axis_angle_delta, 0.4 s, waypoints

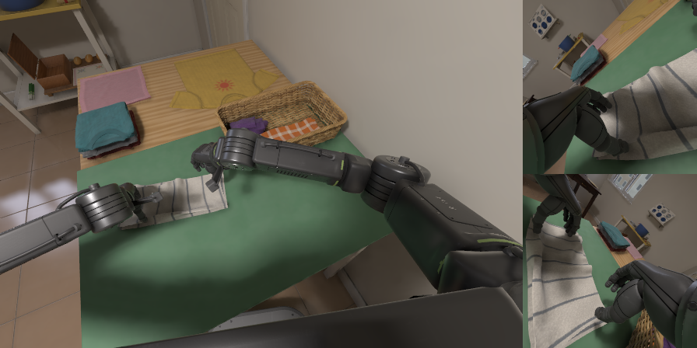R 503 84 863, 10 10 -99, 69 71 14, 37, tips 13 14 105, 18 64 106, 3 64 105, -11 64 103, -23 66 91. L 444 263 825, 1 0 -100, -92 -40 -1, 61, tips 13 -3 105, 18 -76 105, 4 -77 105, -11 -78 102, -23 -79 90. Base. Head -8 55. Camera 125 -9 1372, 57 -8 -82, -14 -99 0

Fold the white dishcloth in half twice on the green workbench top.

right position: 0.0 0.0 0.0; gripper: 3.7; thumb: 0.0 0.0 0.0; little: 0.0 0.0 0.0
left position: 0.0 0.0 -1.5; rotation: -0.04 -0.03 1.00 1.0; gripper: 6.3; thumb: 0.0 0.2 0.0; index: 0.0 -0.2 0.0; middle: 0.0 0.0 0.0; ring: 0.0 0.0 0.0; little: 0.0 -0.1 0.0
base: 0.0 0.0 0.0
